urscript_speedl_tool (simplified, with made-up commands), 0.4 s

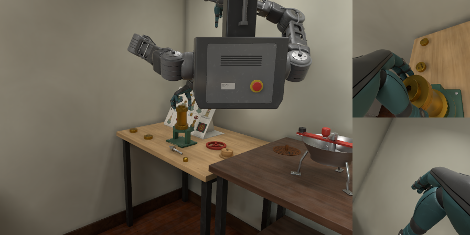R 229 -130 1642, 0 85 52, 20 -51 84, 96, tips 15 -12 123, 21 106 124, 4 106 125, -13 107 122. L 33 348 1582, 0 100 0, 94 0 -35, 72, tips 19 -3 125, 23 -91 126, 6 -90 126, -11 -43 56. Base. Camera 564, 0 25 97, 100 0 0

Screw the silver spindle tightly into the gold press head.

right: speedl(in_tool([0.000, 0.000, 0.000, 0.00, 0.00, 0.00]), a=5)
right: rq_move(0)
right: set_thumb([0.000, 0.000, 0.000])
right: set_index([0.000, 0.000, 0.000])
right: set_middle([0.000, 0.000, 0.000])
right: set_ring([0.000, 0.000, 0.000])
left: speedl(in_tool([0.000, 0.000, -0.018, 0.00, 0.00, 0.00]), a=5)
left: rq_move(47)
left: set_thumb([-0.004, -0.006, 0.000])
left: set_index([0.000, 0.007, 0.000])
left: set_middle([0.003, 0.003, 0.000])
left: set_ring([0.003, 0.003, 0.014])
set_base([0.000, 0.000, 0.000])
